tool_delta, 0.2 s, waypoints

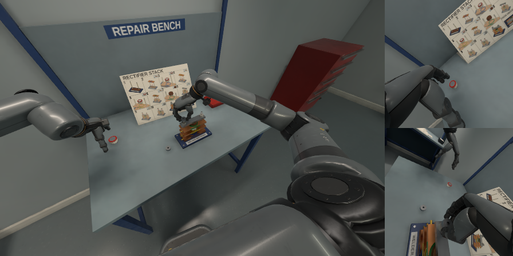R -45 430 467, -1 100 1, -100 -1 4, 19, tips 17 27 123, 25 63 125, 6 61 125, -13 42 57. L -363 419 333, 0 100 1, 42 1 -91, 96, tips 17 13 122, 29 -106 123, 6 -107 125, -18 -107 121. Base. Head -19 47. Camera 595, 0 73 68, 100 0 0

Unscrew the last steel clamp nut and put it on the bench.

R499499489500500492485t501515496i499492497m500491496r500501500 L500501500 B500500500
